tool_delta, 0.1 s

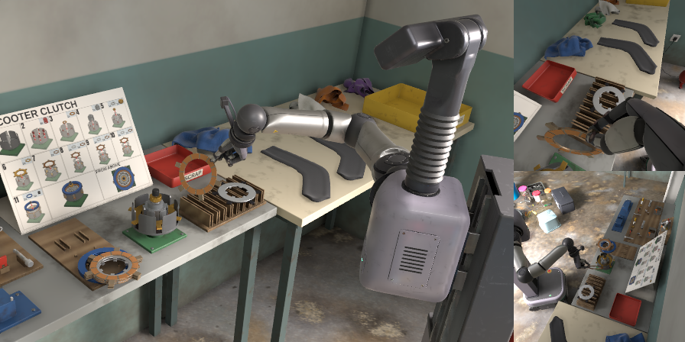R -37 719 1409, -74 67 11, 57 52 63, 0, tips 12 33 104, 15 44 106, 6 38 53, -8 35 47. Base. Camera 919, 5 47 88, 100 -10 0

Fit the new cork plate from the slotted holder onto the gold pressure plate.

R498496498515507514500t502511496i501488495m500500499r500500500 B500500500
